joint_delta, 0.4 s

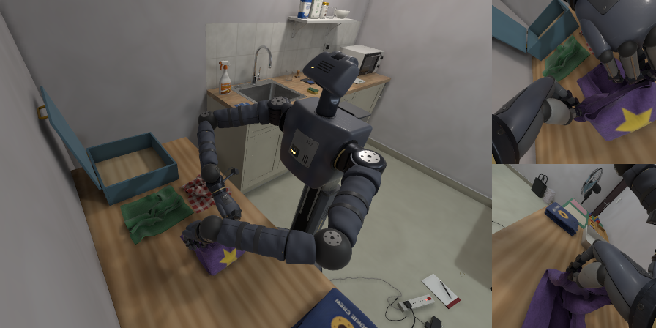R joints 73 36 -94 104 108 -37 -46, 426 27 938, -3 25 -97, -11 96 25, 0, tips 12 40 125, 22 51 126, 9 53 126, -12 47 121, -28 48 109. L joints 83 28 -97 79 107 -51 -39, 570 43 939, -1 6 -100, -14 99 6, 0, tips 16 -38 125, 22 -52 126, 3 -46 124, -13 -47 122, -28 -49 109. Torso joints 740. Base. Camera 743 496 1690, -46 -64 -62, -85 53 9

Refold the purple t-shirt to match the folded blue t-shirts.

R444562545484593468354500t509546472i497474486m496485492r500500500l500500500 L509424473447493507530500t506454472i496528485m503510494r500500500l500500500 B500500500
